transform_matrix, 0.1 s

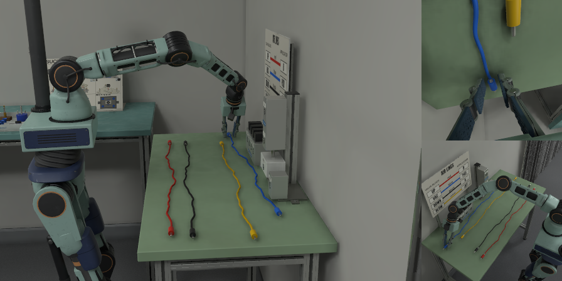R 635 350 885, 1 49 -87, -100 2 0, 29. Base. Camera 225 -1653 1469, 15 94 -29, 99 -16 -1
matrix: -0.021 -1.000 0.010 0.635 -0.869 0.023 0.494 0.350 -0.494 0.001 -0.869 0.885; gripper: 0.029
base: 0.000 0.000 0.000

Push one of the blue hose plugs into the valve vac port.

gripper: 0.026
